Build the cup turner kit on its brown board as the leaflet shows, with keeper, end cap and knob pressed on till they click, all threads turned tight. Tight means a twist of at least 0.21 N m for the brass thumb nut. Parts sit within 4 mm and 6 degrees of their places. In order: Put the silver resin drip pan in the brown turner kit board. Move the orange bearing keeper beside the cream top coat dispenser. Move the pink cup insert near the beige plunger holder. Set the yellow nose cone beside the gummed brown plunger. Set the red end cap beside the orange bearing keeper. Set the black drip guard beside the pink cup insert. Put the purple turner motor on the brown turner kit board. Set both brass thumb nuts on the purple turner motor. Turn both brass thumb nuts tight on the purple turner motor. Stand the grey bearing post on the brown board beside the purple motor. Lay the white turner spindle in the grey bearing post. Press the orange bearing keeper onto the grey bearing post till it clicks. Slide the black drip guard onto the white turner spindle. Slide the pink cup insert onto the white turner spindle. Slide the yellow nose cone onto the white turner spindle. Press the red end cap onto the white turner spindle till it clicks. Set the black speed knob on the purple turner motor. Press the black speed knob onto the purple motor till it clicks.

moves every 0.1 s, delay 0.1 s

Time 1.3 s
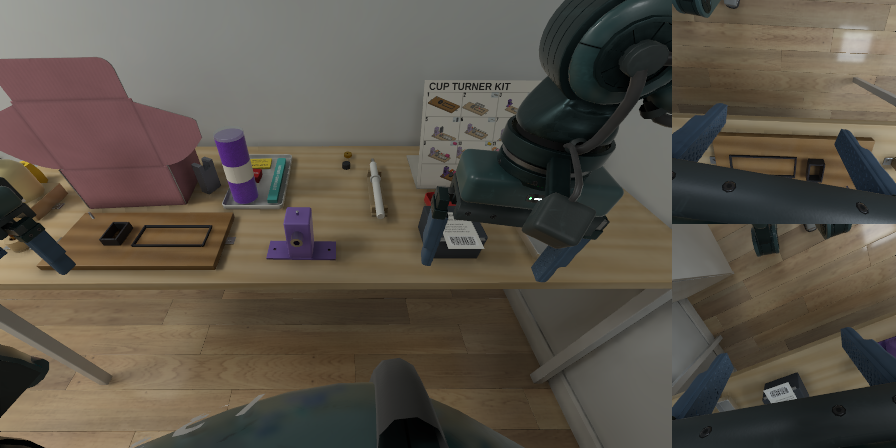C544 R541566301499600501402499518110e612523277 L389585316500600500402500519110e369524244 E510544

hold
B504501498
B515505494
B529510489
B542515484
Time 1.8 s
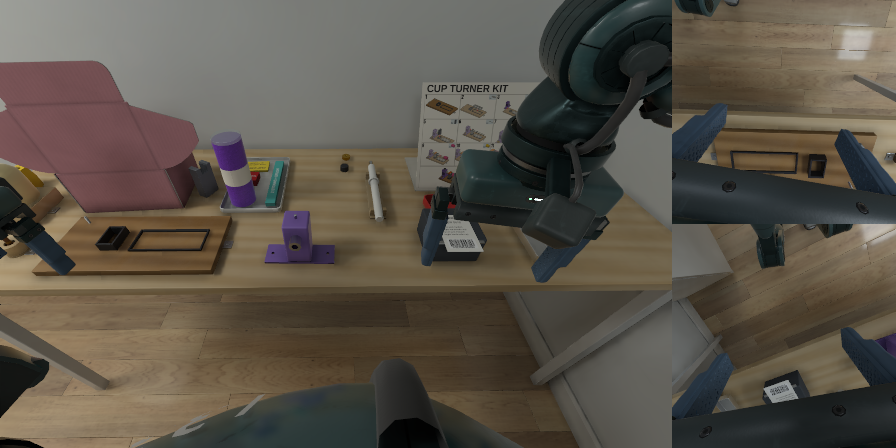C544 R541565301499600501402499518110e612523277 L389584316500600501402500519110e369524243 E510544

B551518481
B555519479
B555518479
B551517480
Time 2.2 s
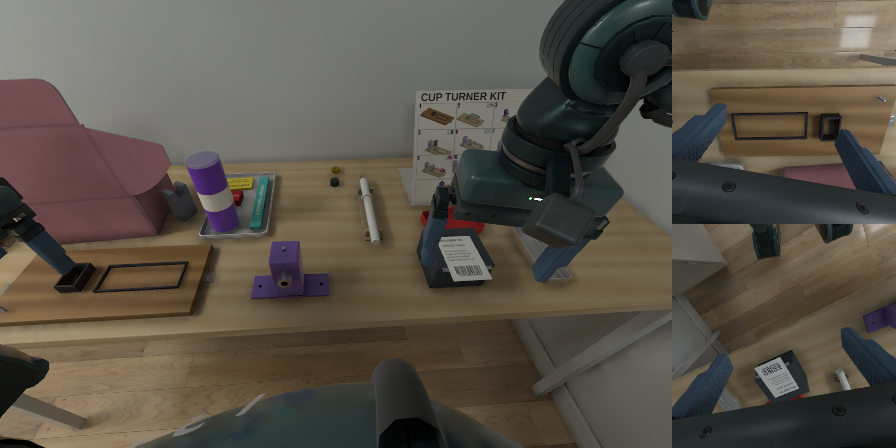C544 R541566301499600501402499518110e612523277 L389585316500600500402500519110e369524244 E510544

B542514483
B530510488
B516505494
hold
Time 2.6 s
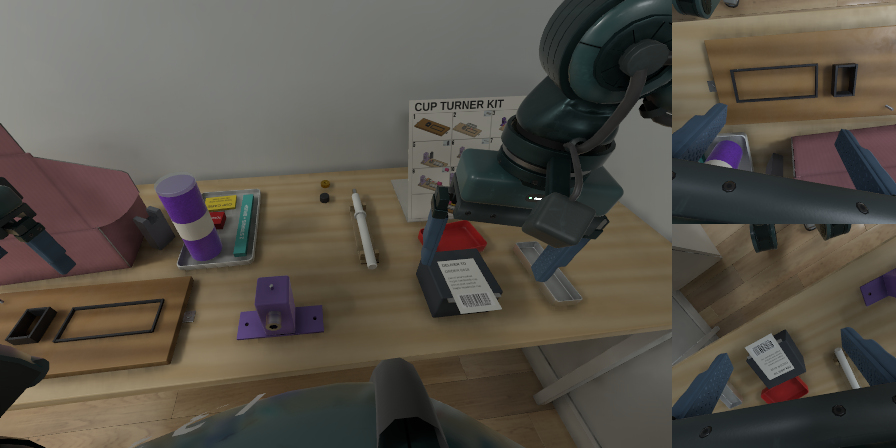C545 R541566300499600501402499518110e612523276 L389585316500600500402500519110e369524242 E510544

hold
hold
hold
hold
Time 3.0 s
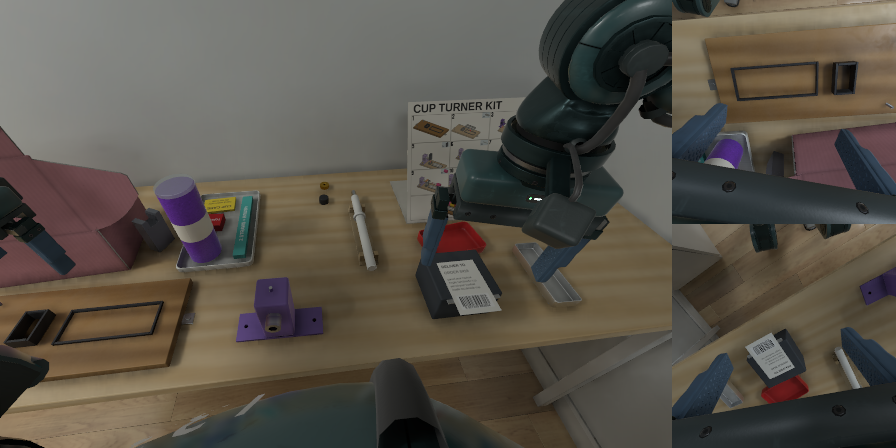C544 R541566301499600501402499518110e612523277 L389585316500600500402500519110e369524244 E510544

hold
hold
R507504505500508500472
R515508511500516500500
R522513517500524500500
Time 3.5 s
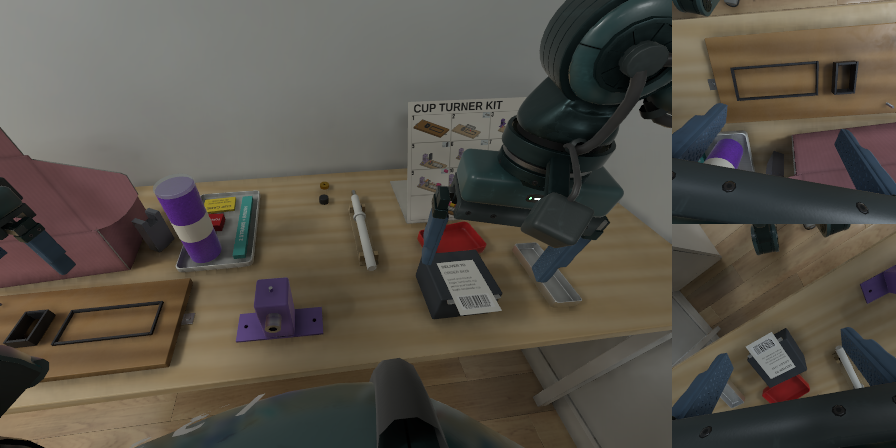C544 R542566301500600501403499523110e613523277 L389585316500600500402500519110e369524244 E510544

R527515520500530500500
R530516522500533500500
R530516522500533499500
R529516523500533499500e508505491
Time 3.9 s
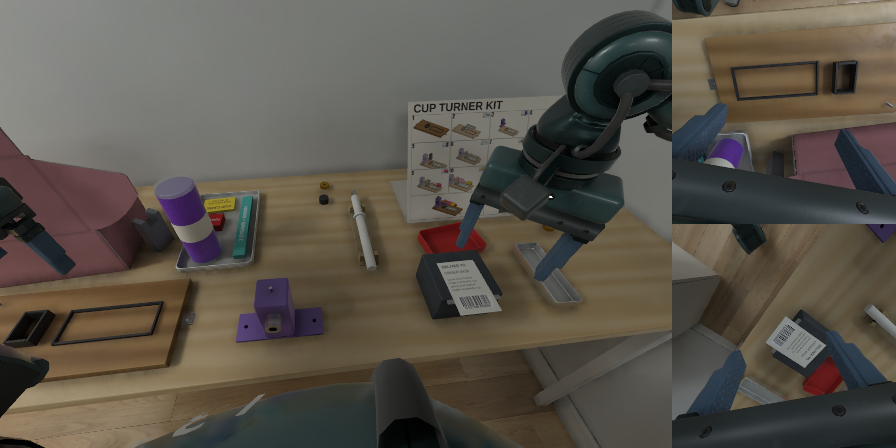C544 R553572310499600501420499560082e618527272 L389585316500600500402500519110e369524244 E510544

R529516523500533500500e507503491
R530516522500533500500e506507493
R530517522500533499500e505509495
R529517522500532499500e503507497
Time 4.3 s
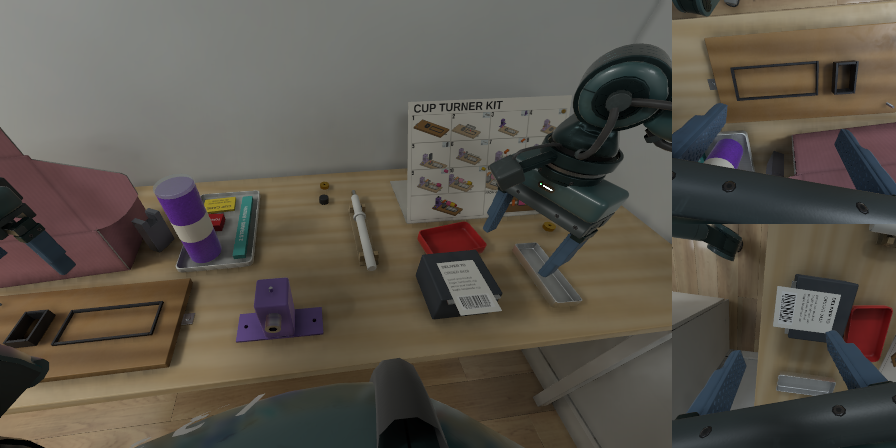C544 R566579320500600500460500591082e621530268 L389585316500600500402500519110e369524244 E510544

R529516522501532499500e502506498
R529516522501533500500e502506498
R530516523500533500500
R529516523500533500500
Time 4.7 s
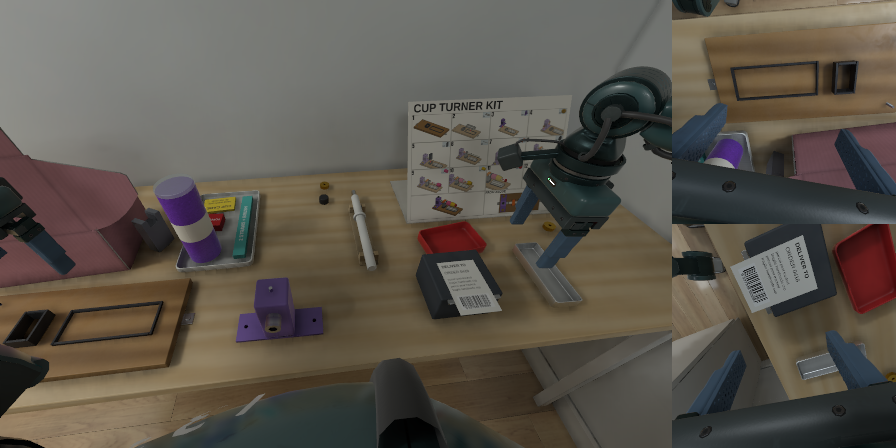C544 R579586329500600500508500600082e622533267 L389584316500600500402500519110e369524244 E510544

R529516522500533499500
R529516522501533499500
R529516523501532499500
R530516523500532499500
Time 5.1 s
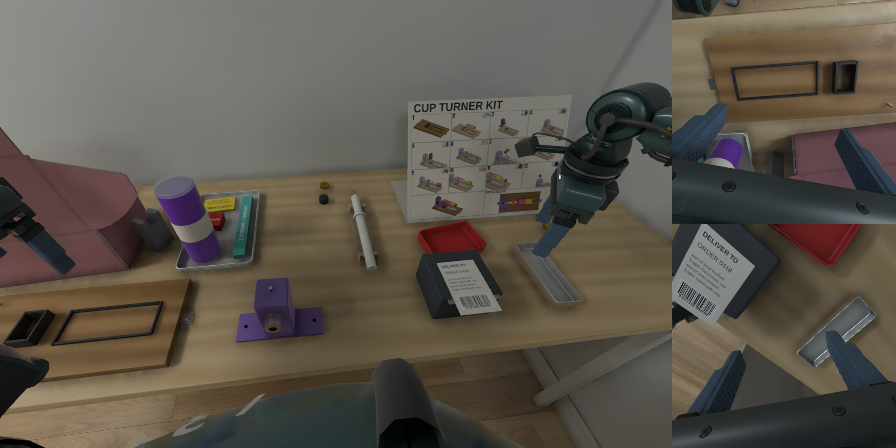C544 R592593339500600500555500583082e621536270 L389584316500600500402500519110e369524244 E510544

R530516523500533500500
R529516523501533500500
R529517522501532499500
R526519520501530499500
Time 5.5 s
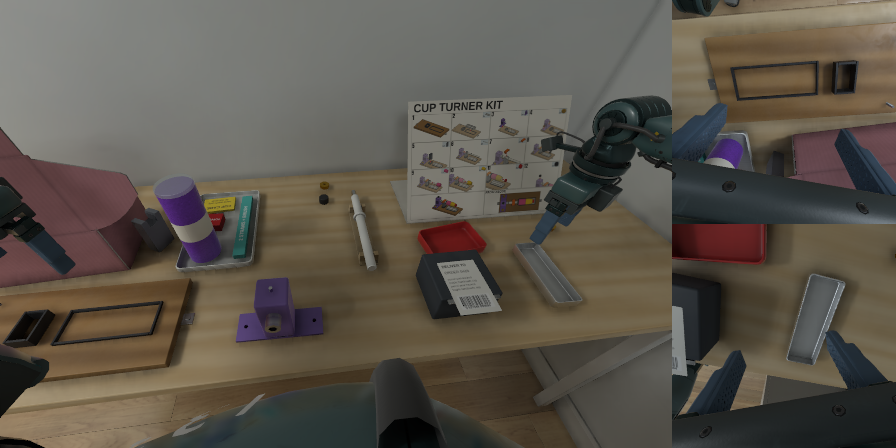C544 R605600349499600499588501547082e617540275 L389584316500600500402500519110e369524244 E510544

R523523517501526499500
R514523509500515500500
R506522502500506500500
R501513500
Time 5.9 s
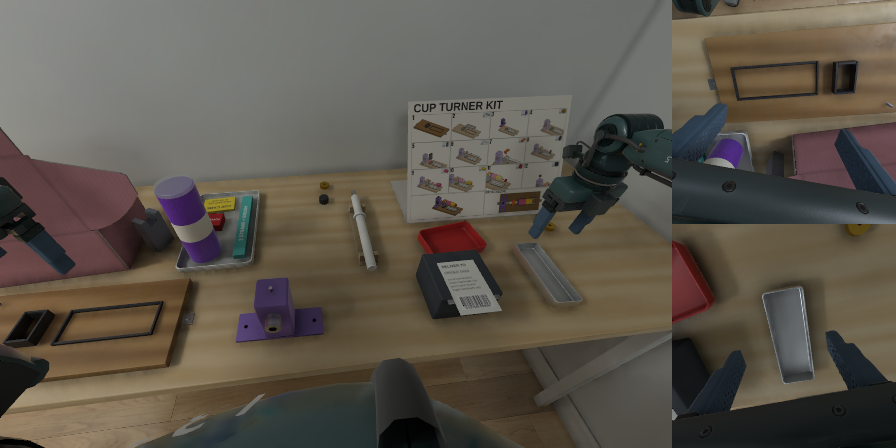C544 R614611355499600499599501512082e610546281 L389584316500600500402500519110e369524244 E510544

R500504500
R499500500
hold
hold
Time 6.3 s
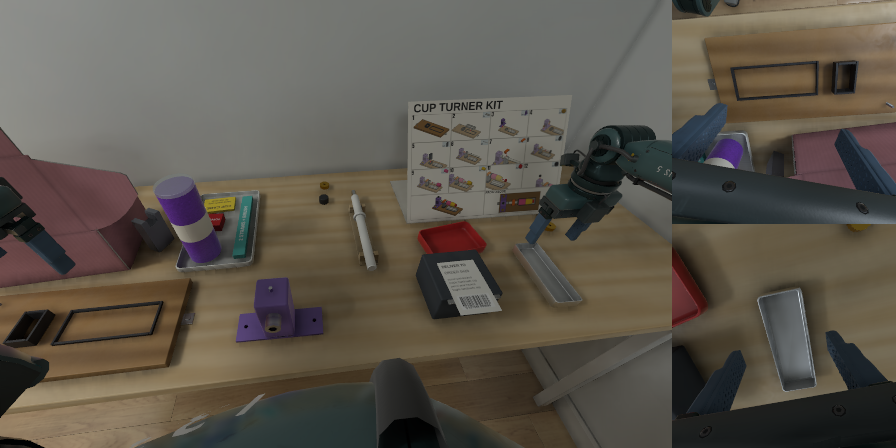C544 R615613355500600500599500511082e610547281 L389584316500600500402500519110e369524244 E510544

hold
R502507495500501500500
R504516490500502500500
R504525492
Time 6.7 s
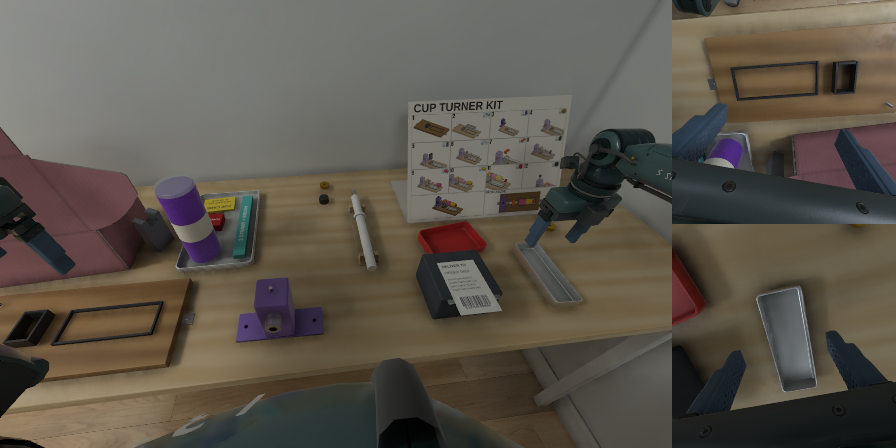C544 R615615354500600500599500510082e611547281 L389584316500600500402500519110e369524244 E510544

R502529497
R500530500
R500526500
R500518500
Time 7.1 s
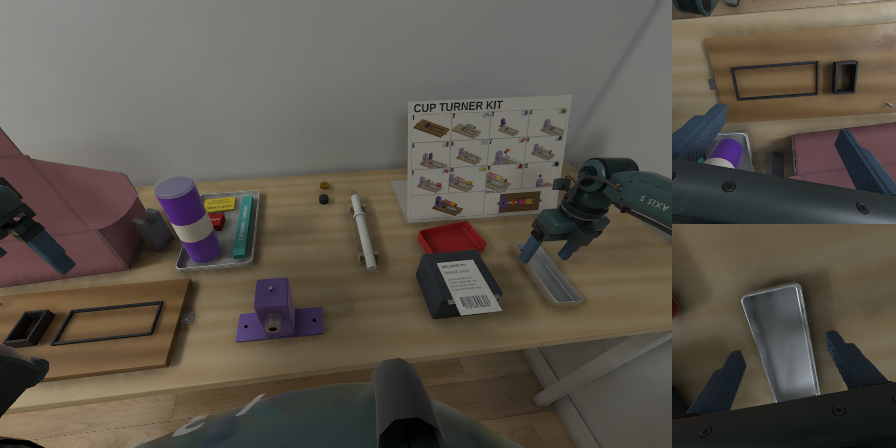C544 R616629353500600500600500509082e610554280 L389584316500600500402500519110e369524244 E510544

R500512500
R500506500
hold
hold
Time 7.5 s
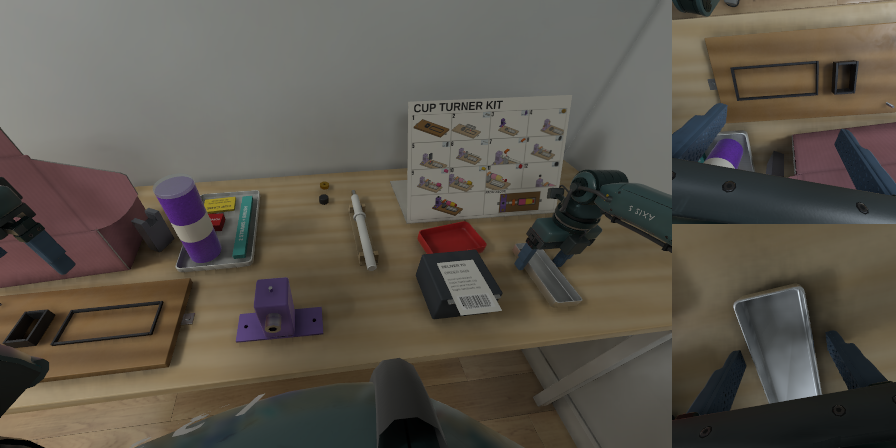C544 R616632353500600500600500509082e609556281 L389584316500600500402500519110e369524244 E510544

R500500500500500500496
hold
R500500500500500500496
R500500500500500500496
R500500500500500500496
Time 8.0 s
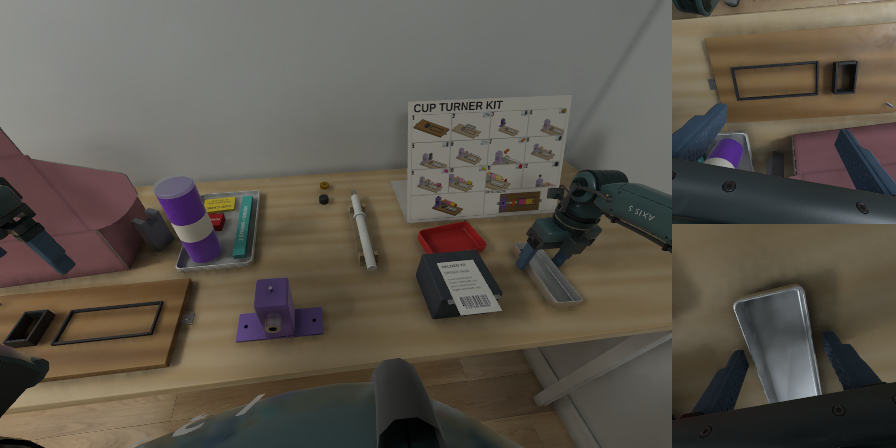C544 R616632353500600500600500509076e609556281 L389584316500600500402500519110e369524244 E510544

R500500500500500500496
R500500500500500500496
R500500500500500500496
R500500500500500500496
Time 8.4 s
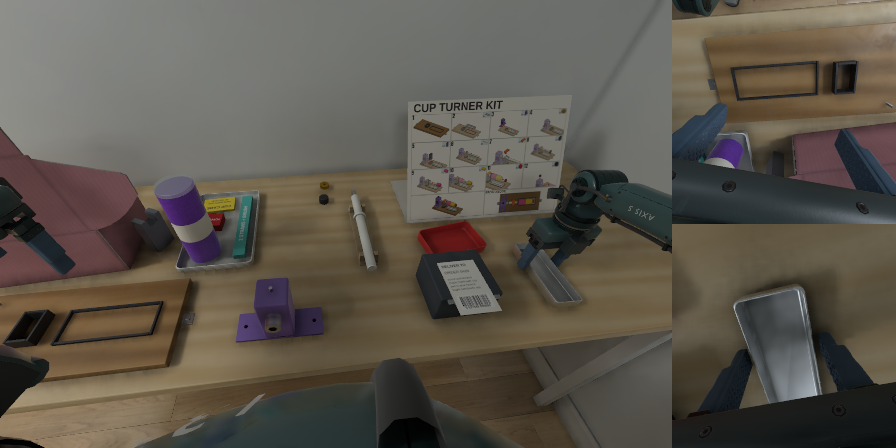C544 R616632353500600500600500509068e609556281 L389584316500600500402500519110e369524244 E510544

R500500500500500500496
R500500500500500500496
R500500500500500500496
R500500500500500500496
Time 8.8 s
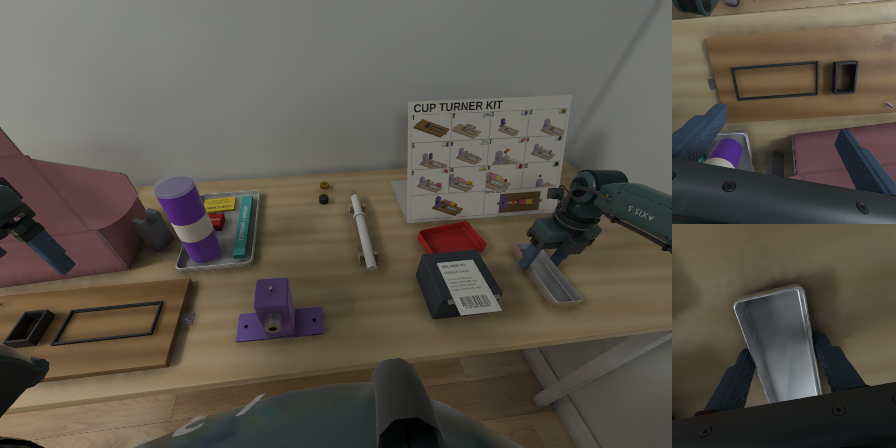C544 R616632353500600500600500509060e609556281 L389584316500600500402500519110e369524244 E510544

R500500500500500500496
hold
hold
R500500500500500500496
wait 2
R500489500 L495505490500500500470
R500476500 L490511480
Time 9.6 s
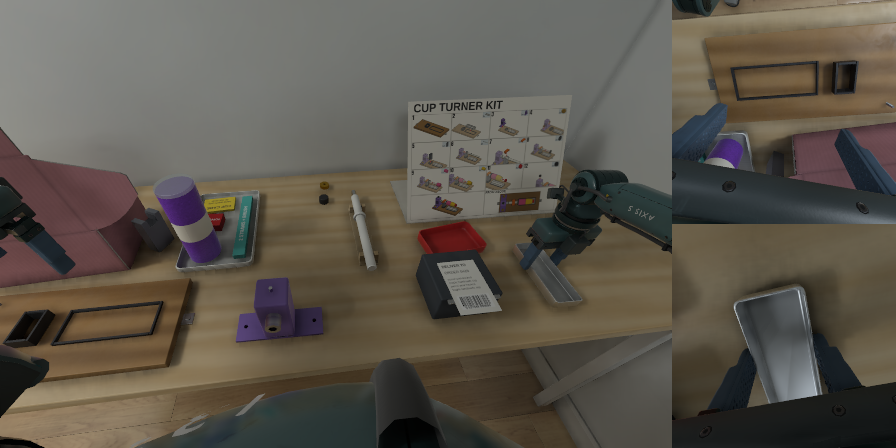C544 R616632352500600500600500509056e609556281 L389585316500600500402500519110e369524244 E510544

R500462500 L486514472
R500453500e510474495 L485515470
R500448500 L487513475
R500448500500500500500 L491509482
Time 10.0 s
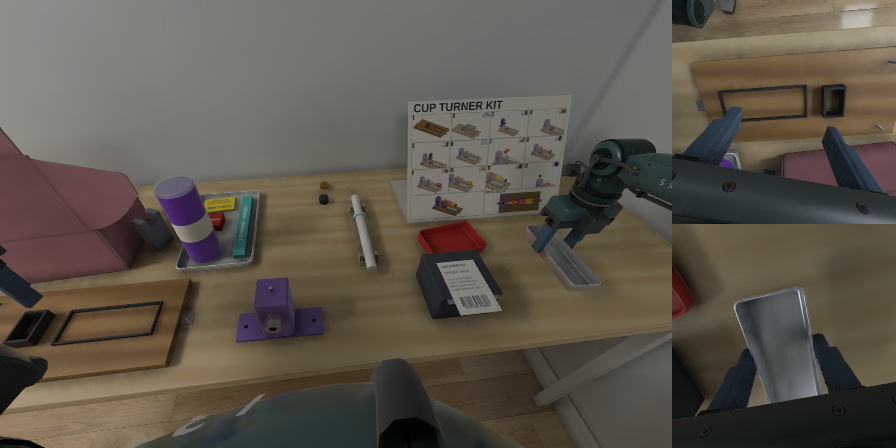C544 R616614353500600500600500509056e613548279 L383591304500600500402500519080e371518234 E510544

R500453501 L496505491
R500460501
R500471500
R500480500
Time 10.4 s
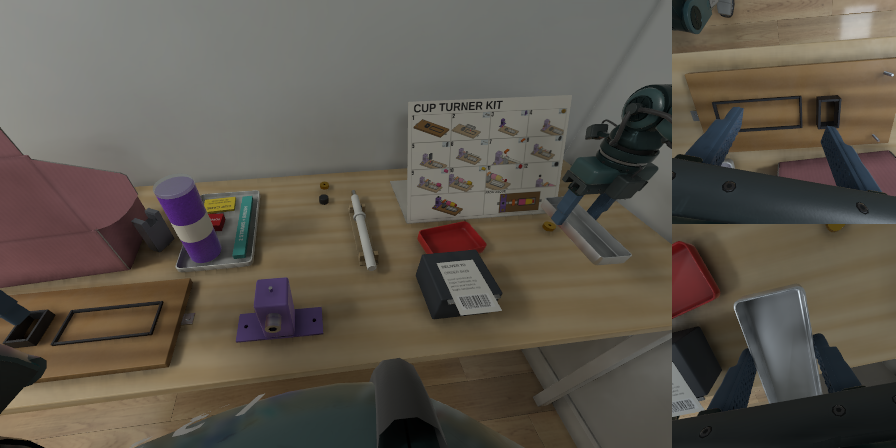C544 R616595353500600500600500510056e615538277 L381593301500600500402500519080e373516230 E510544

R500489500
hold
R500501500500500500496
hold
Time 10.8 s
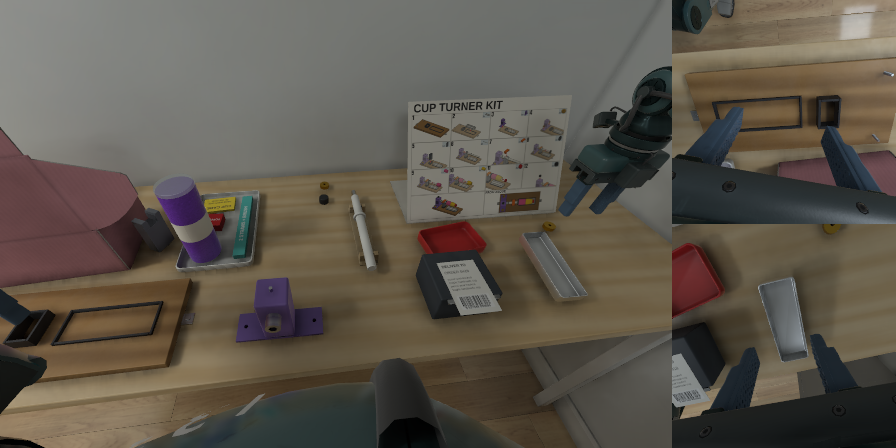C544 R616591353500600500600500510049e615536277 L381593301500600500402500519080e373516230 E510544

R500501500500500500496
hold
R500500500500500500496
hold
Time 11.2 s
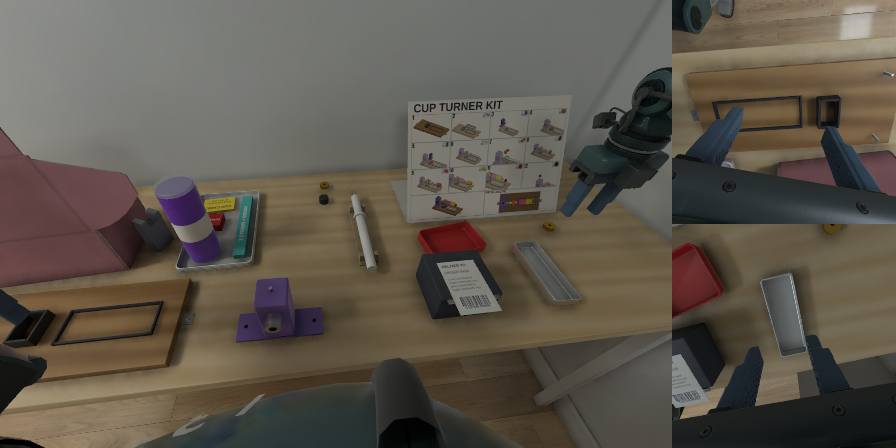C544 R616592353500600500600500510041e615536277 L381593301500600500402500519080e373516230 E510544

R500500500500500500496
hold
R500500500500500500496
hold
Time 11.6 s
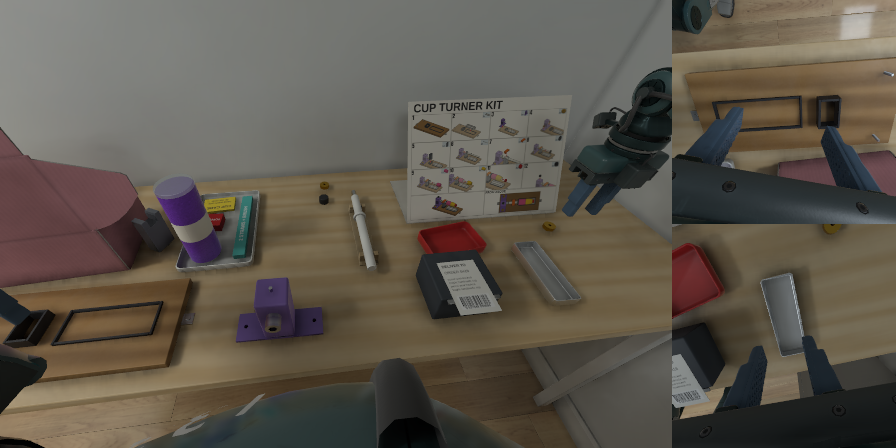C544 R616592353500600500600500510033e615536277 L381593301500600500402500519080e373516230 E510544

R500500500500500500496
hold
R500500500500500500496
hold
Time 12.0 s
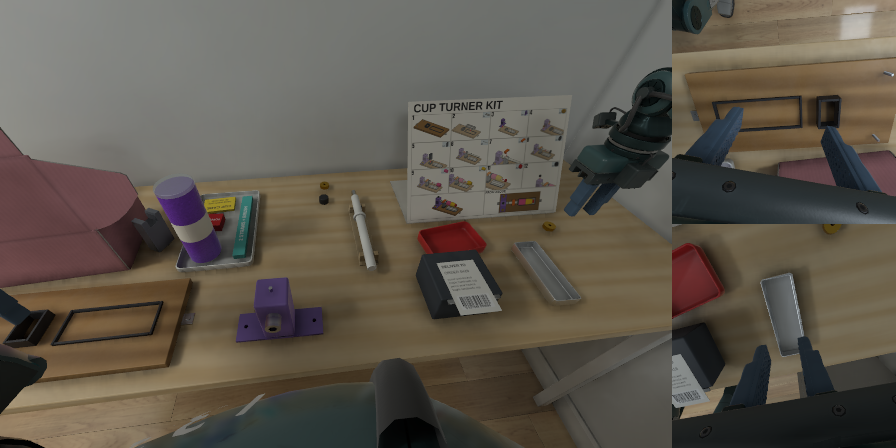C544 R616592353500600500600500510025e615536277 L381593301500600500402500519080e373516230 E510544

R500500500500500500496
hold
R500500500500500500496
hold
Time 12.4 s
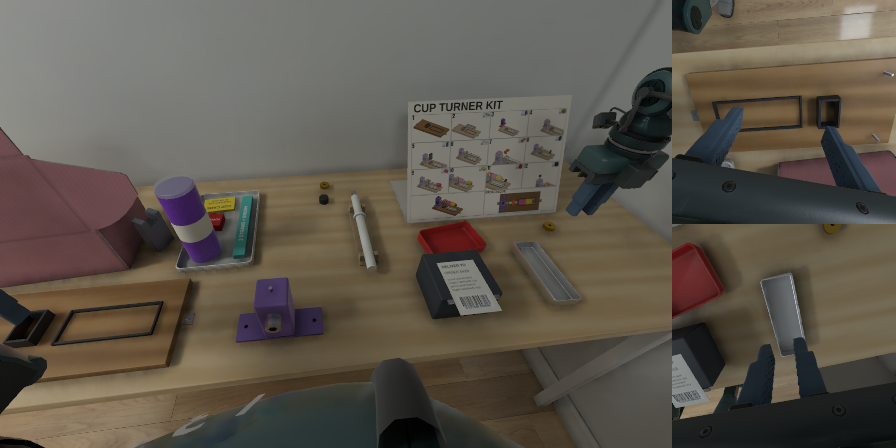C544 R616592353500600500600500510017e615536277 L381593301500600500402500519080e373516230 E510544

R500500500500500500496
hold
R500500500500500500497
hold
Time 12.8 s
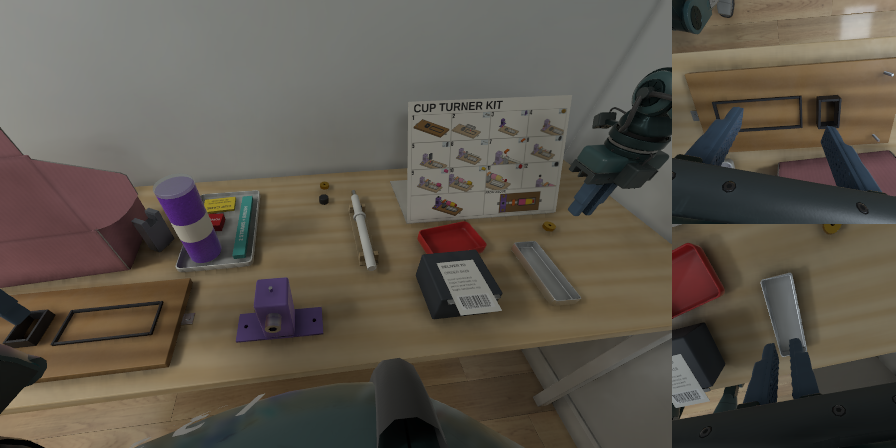C544 R616592353500600500600500510010e615536277 L381593301500600500402500519080e373516230 E510544

R500500500500500500497
hold
R500501500500500500540
R500510504500500500540
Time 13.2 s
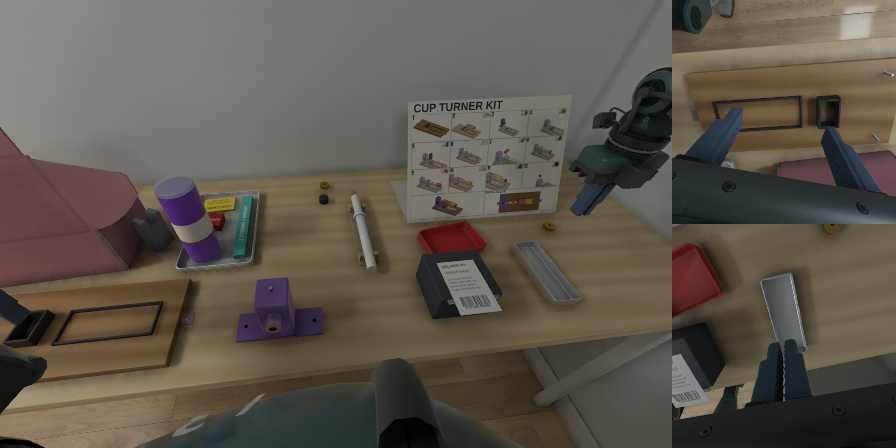C544 R616592353500600500600500510004e615536277 L381593301500600500402500519080e373516230 E510544

R499522508500500500540
R499535511500500500540
R499541511500500500540
R500536506500500500540
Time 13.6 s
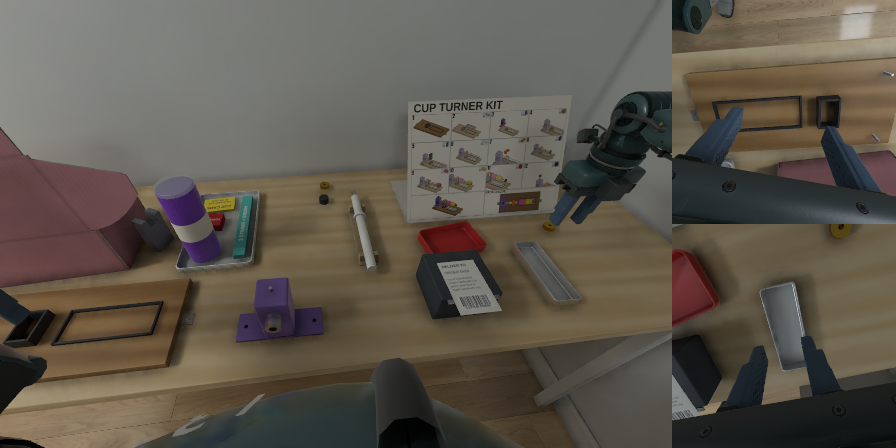C544 R615603356500600500600500509040e611540281 L381593301500600500402500519080e373516230 E510544

R500527501500500499538
R500515499
hold
R500500500
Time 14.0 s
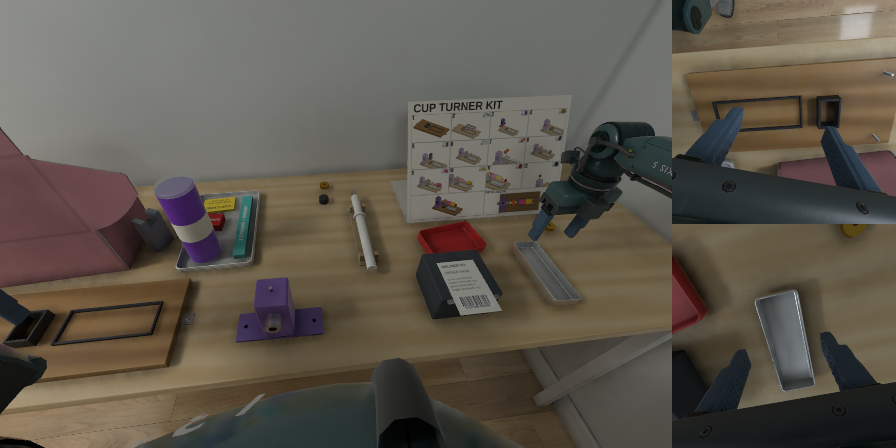C544 R615613357500600500600500509076e608546283 L381593301500600500402500519080e373516230 E510544

hold
R500501500
R500511496
R501525492
